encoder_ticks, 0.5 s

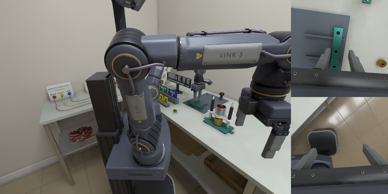R joints 18 -2 17 92 -19 89 0, 364 -316 314, 0 0 -100, 0 -100 0, 110. L joints 21 21 3 103 -23 51 -57, 424 358 92, 2 -3 -100, -80 -61 0, 42. Torso joints 523. Base. Camera 110 -622 588, -8 90 -43, 100 6 -6
2250,2030,2243,3096,1826,3063,2045,110,2287,2285,2080,3221,1782,2634,1395,42,523,0,0,2048

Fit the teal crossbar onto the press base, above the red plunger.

2250,2030,2243,3097,1826,3063,2045,110,2314,2328,2059,3228,1748,2578,1365,42,523,0,0,2048
